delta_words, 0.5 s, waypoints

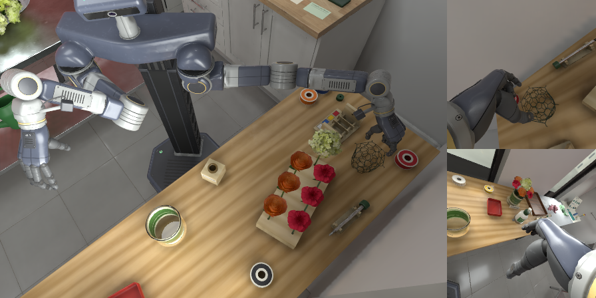R -494 704 339, 0 100 0, -9 0 -100, 96, tips 15 -12 123, 21 106 124, 4 106 125, -13 107 122, -28 104 102. L 485 914 490, 0 100 0, -61 0 79, 48, tips 15 -4 125, 15 -90 126, 6 -44 75, -10 -40 66, -22 -39 59. Base. Camera 1938, -5 88 47, 100 6 0

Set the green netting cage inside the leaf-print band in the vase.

R right 0 tipaway 0 L right 1 down 2 away 2 tipaway 0 open 1t500500500i500500500m501500500r500500500l500500500 B500500500
